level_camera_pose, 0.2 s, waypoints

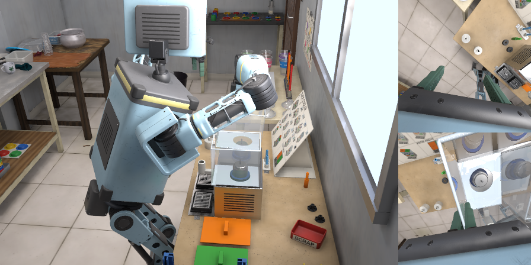R 148 755 1515, -9 100 2, -12 1 -99, 4. L -28 708 1859, 0 100 0, 35 0 -94, 92. Base. Camera 1109, -2 50 87, 100 3 0
R537689629491600502488501401004 L493677715500600500535500406092 B500500500

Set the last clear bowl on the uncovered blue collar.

R537698629491600501488500401000
